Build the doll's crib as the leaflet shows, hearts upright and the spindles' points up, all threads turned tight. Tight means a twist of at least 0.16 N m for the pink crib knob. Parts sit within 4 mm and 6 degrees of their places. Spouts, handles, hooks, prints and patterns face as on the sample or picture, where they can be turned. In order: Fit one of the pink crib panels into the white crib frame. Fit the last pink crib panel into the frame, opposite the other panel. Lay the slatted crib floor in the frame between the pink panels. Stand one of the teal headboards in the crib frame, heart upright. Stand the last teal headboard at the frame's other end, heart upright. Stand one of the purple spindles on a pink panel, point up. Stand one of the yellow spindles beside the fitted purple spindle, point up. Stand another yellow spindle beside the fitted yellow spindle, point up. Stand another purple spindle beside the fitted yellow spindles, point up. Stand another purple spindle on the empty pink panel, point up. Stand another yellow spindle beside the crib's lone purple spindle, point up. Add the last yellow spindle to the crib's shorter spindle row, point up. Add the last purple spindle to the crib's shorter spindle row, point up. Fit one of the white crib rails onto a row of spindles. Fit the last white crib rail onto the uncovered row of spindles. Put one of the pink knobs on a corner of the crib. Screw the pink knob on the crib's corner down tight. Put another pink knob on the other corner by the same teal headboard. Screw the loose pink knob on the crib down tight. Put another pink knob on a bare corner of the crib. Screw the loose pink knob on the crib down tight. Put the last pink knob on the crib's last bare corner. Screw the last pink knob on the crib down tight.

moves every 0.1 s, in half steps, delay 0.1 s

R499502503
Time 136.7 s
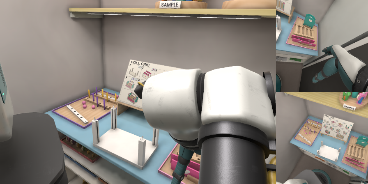C524 R532572316500600500585500552096t515488623i521606624m504606625r487607622l472604602e495552231

E491498
E467495
E434489
E401484
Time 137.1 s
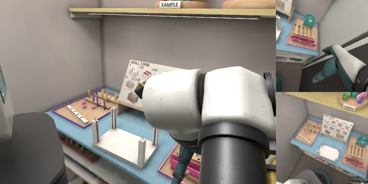C524 R532572316500600500585500552096t515488623i521606624m504606625r487607622l472604602e495552231

E377480
E365478
E368479
E388482
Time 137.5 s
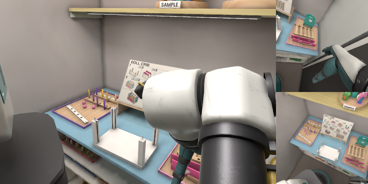C524 R532572316500600500585500552096t515488623i521606624m504606625r487607622l472604602e495552231

E420487
hold
hold
hold
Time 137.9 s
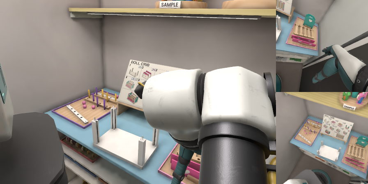C524 R532572316500600500585500552096t515488623i521606624m504606625r487607622l472604602e495552231

hold
hold
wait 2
B499500502
B497501509
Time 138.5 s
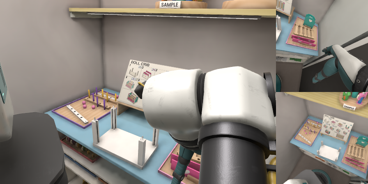C524 R532573316500600500585500553096t515488623i521606624m504606625r487607622l472604602e495552231

B493503521
R496500502 B488504533
B484505544
B481506553
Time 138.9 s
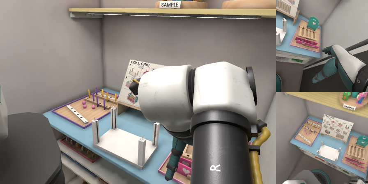C524 R527572325500600500580500560096t515488623i521606624m504606625r487607622l472604602e498552237

B478507561
B476508568
B474509575
B472509578
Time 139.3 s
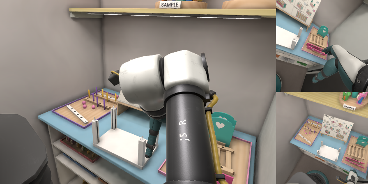C524 R514572344500600500567500574096t515488623i521606624m504606625r487607622l472604602e503552252

B471508580
B471508580
B472508579
B473508575
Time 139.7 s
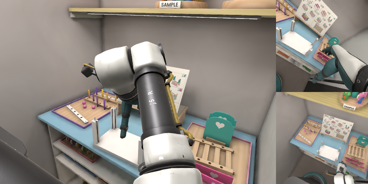C524 R494572362500600500548500588096t515488623i521606624m504606625r487607622l472604602e505552269

B475508571
B477508564
B481507555
B484505547
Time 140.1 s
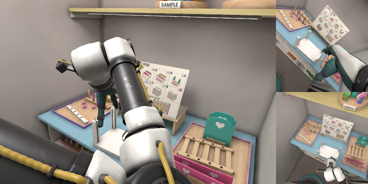C524 R475572373500600500530500595096t515488623i521606624m504606625r487607622l472604602e503552284

B488504536
B491503524
B495502512
hold
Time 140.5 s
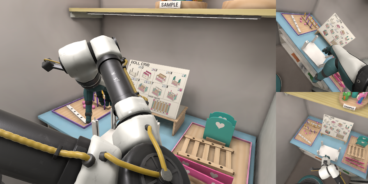C524 R467572376500600500523500597096t515488623i521606624m504606625r487607622l472604602e502552290

hold
hold
hold
hold
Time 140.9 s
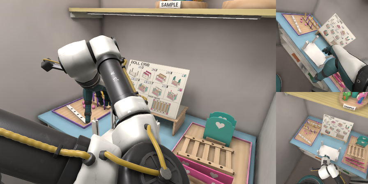C524 R467572376500600500523500597096t515488623i521606624m504606625r487607622l472604602e502552290

R493502501501502504500
R491502502501504507500
R488502505502506511500
R487500506503508513500
R484500506503510516500
